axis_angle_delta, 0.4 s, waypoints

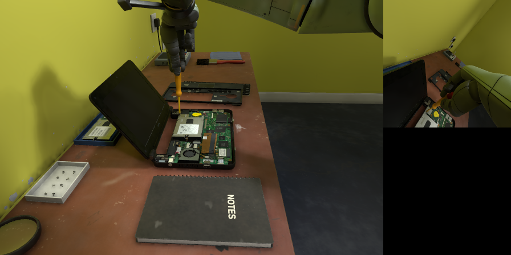R 370 508 161, 8 -1 -100, 99 14 8, 3, tips 20 45 148, 31 66 149, 7 69 149, -14 52 67. Camera -289 379 359, 86 13 -49, 13 -99 -4

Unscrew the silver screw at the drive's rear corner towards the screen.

position: 0.1 -0.2 -0.2; rotation: 0.01 0.00 1.00 29.3; gripper: 0.0; thumb: 0.1 1.6 -0.6; index: -0.3 -0.9 -0.3; middle: 0.0 -0.9 -0.4; ring: 0.0 0.0 0.0
